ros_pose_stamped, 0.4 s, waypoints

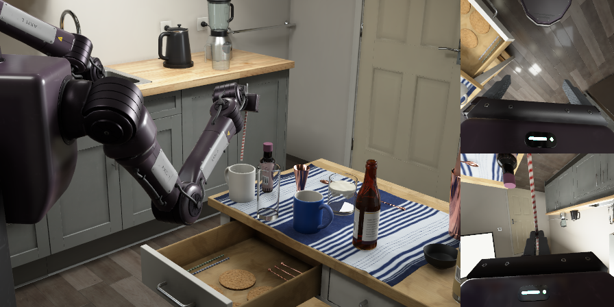R 725 -443 417, 92 -18 -35, 20 98 1, 5. L 511 -48 349, 0 0 -100, 0 100 0, 110. Camera -965 -513 882, 94 6 -34, 7 -100 1
right_pose: {position: {x: 0.7251, y: -0.4427, z: 0.4168}, orientation: {x: 0.083, y: 0.817, z: -0.054, w: 0.568}}
right_gripper: {position: 0.0049}
left_pose: {position: {x: 0.5107, y: -0.0477, z: 0.3485}, orientation: {x: 0.000, y: -1.000, z: -0.001, w: 0.001}}
left_gripper: {position: 0.1100}

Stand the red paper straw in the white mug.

right_pose: {position: {x: 0.7335, y: -0.4447, z: 0.4171}, orientation: {x: 0.079, y: 0.811, z: -0.053, w: 0.578}}
right_gripper: {position: 0.0056}
left_pose: {position: {x: 0.5096, y: -0.0475, z: 0.3491}, orientation: {x: 0.000, y: -1.000, z: 0.000, w: 0.000}}
